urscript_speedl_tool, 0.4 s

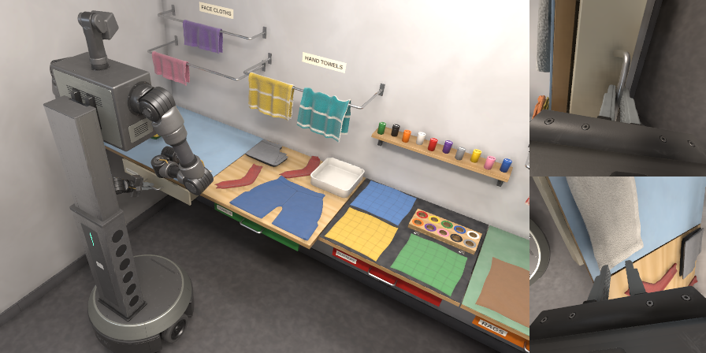R -338 1252 1709, 30 81 50, 47 -58 66, 26. L -583 1420 1797, 65 46 61, -26 89 -38, 10. Base. Camera 2112, 2 60 80, 100 -3 0

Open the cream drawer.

speedl(in_tool([0.000, 0.000, 0.000, 0.00, 0.00, 0.00]), a=5) # right
rq_move(194) # right
speedl(in_tool([0.019, 0.056, -0.104, 0.00, 0.00, 0.00]), a=5) # left
rq_move(255) # left
set_base([0.000, 0.000, 0.000])
